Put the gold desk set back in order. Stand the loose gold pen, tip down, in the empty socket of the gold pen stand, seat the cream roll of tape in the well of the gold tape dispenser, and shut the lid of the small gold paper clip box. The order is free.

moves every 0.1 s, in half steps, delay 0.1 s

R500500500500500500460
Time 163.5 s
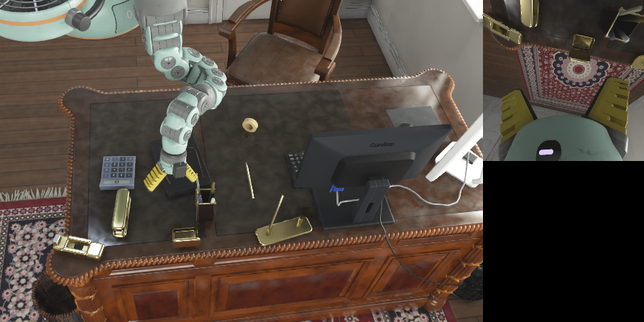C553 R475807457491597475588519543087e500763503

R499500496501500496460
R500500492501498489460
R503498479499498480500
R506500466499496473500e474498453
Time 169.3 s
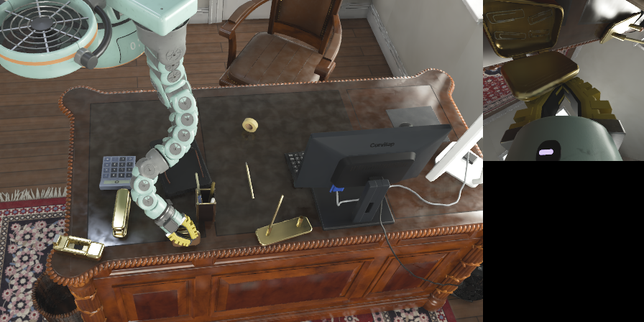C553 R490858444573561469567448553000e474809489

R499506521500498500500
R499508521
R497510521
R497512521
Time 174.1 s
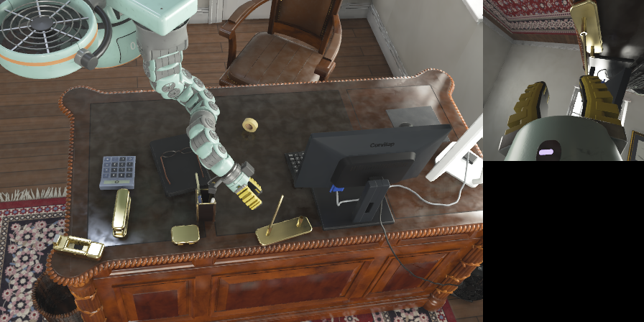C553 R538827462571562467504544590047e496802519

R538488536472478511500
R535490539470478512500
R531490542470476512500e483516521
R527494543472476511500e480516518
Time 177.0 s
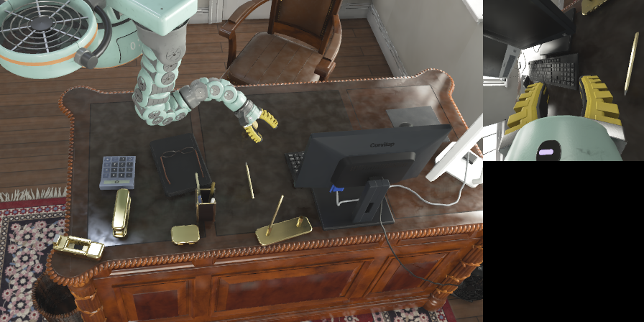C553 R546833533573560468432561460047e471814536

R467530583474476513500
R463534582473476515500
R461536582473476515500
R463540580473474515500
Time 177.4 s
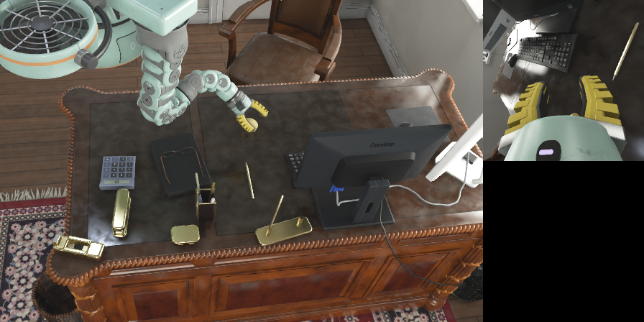C553 R539840550573561468436544438047e470815542

R463542580475476515500
R462544576475476515500
R464546571475476515500
R470546559475476515500
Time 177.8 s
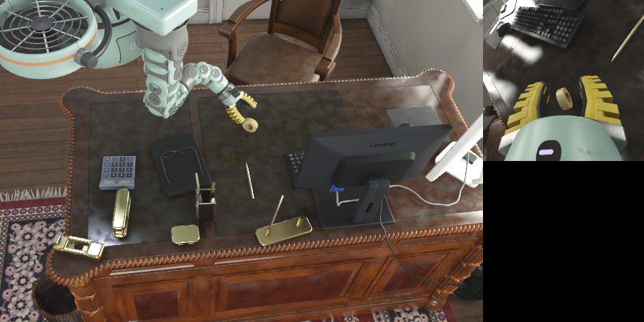C553 R531849567572561468445524420047e468816552

R478542545479480514500
R487538530482482511500
R498530515487486507500
R503524503491492506500
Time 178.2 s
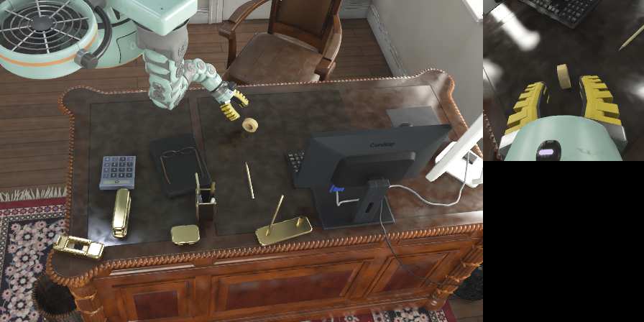C553 R527858577572562468456505410047e468816559

R504512499497496505500
R500504500
hold
hold
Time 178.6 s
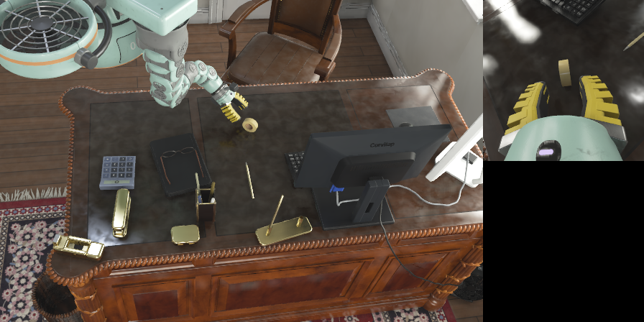C553 R527861577571563469460500409047e469817560

R511514493
R521530486
R525536483498500500500
R519532487
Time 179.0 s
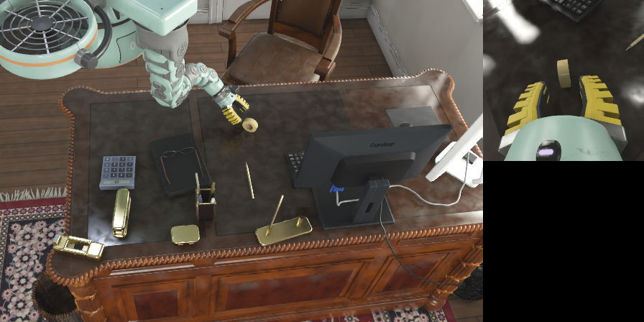C553 R529864576571563469460500408047e471818560

R515526494
R509518496
R504508499
hold
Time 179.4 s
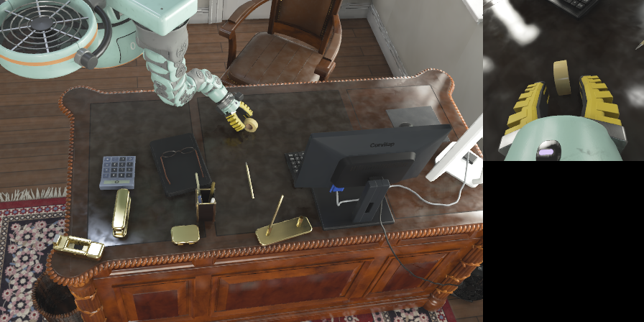C553 R533870574571563469460500408047e475819560

hold
R500502498500500500460
R500502498500500500460
R500500500500500500460
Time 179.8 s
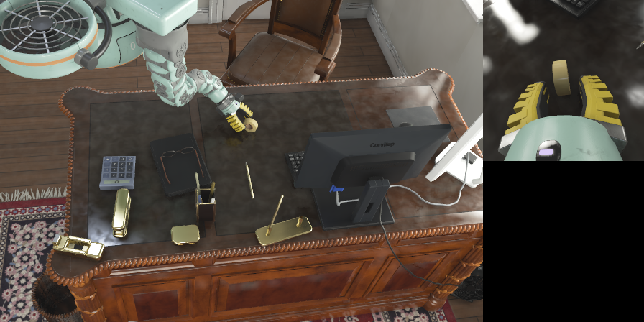C553 R533870574571563469460500408047e475819560

hold
R500500500500500500460
R500500500500500500461
hold
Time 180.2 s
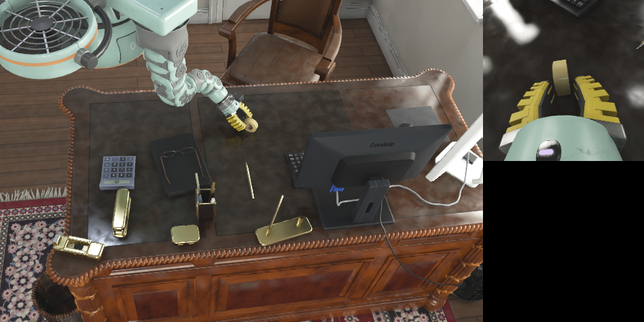C553 R533870574571563469460500408027e475819560

R500500500
hold
hold
hold
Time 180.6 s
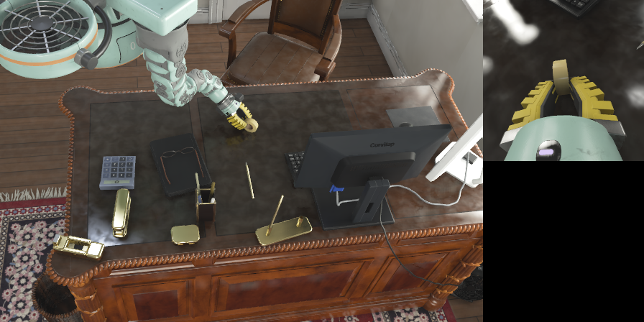C553 R533870574571563469460500408017e475819560

hold
hold
R500480500
R503458495497500503500
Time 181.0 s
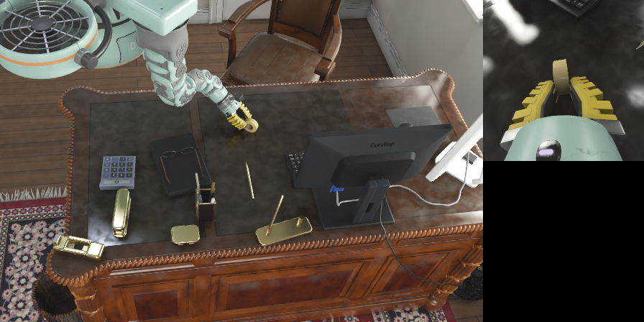C553 R532870574571563469460500408016e475819560

R513446472488506509500
R523450447479510516500
R531460420474512521500
R535468402473512525500e543496466
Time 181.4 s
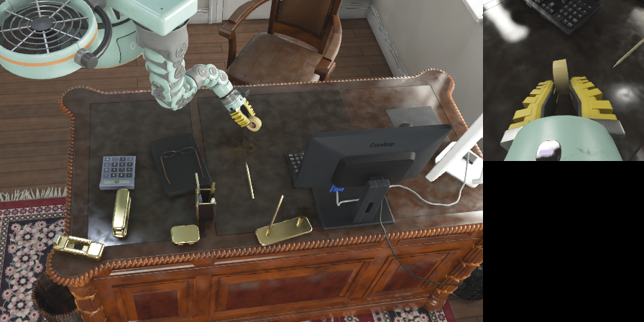C553 R535859567564566460457488411016e475817558

R534472390475512525500e546498455
R529472387479510522500
R523476387481510523500
R518480384481510523500
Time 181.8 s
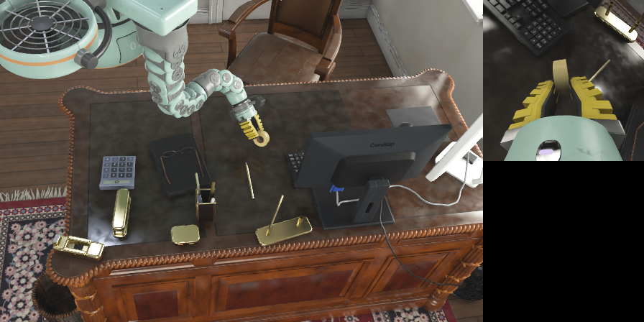C553 R541854544549568445454466418016e483816549

R516478386483510523500e524496465
R508478385486510524500e517496477
R502478386488508524500e513494478
R495478384488508524500e517496471
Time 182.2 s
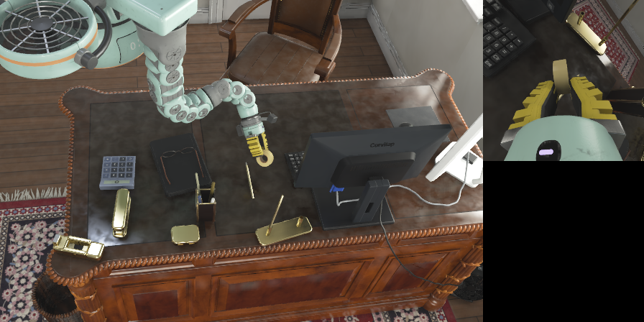C553 R544850520532568434456449426016e489816541

R487478386490508525500e517496471
R481478387490508525500e517494471
R472478390492508527500e516494467
R465480393495508528500e515494463
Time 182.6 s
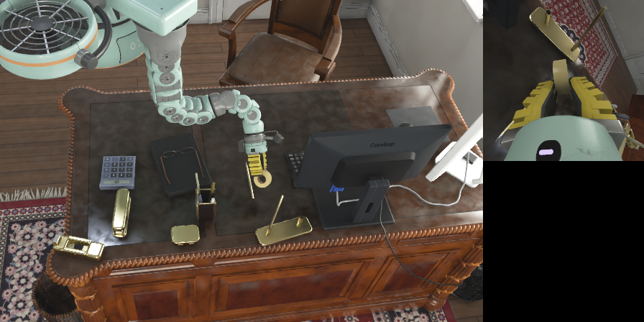C553 R541845496515568428463437432016e492814535

R455480396499508527500e511494462
R448478400501508527500e511492462
R438476404503508528500e507492461
R431478408503508528500e508490465
